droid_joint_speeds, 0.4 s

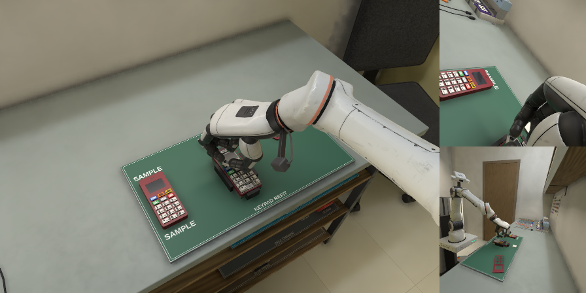R joints 12 6 104 26 52 -81, 645 -8 60, 7 2 -100, 85 52 7, 0, tips 24 50 155, 26 81 157, 10 62 95, -14 59 85, -31 57 77. Torso joints 331. Base. Camera 262 267 688, 53 -35 -77, -50 -86 5

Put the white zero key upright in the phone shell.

[0.22, 0.28, -0.34, -0.26, 1.18, -1.52, 1.00, 0.000, 0.000, 0.000, 0.000, 0.000, 0.000, 0.000, 0.000, 0.000, 0.000, 0.000, 0.000, 0.000, 0.000, 0.000, 0.000, 0.000, 0.000, 0.000]
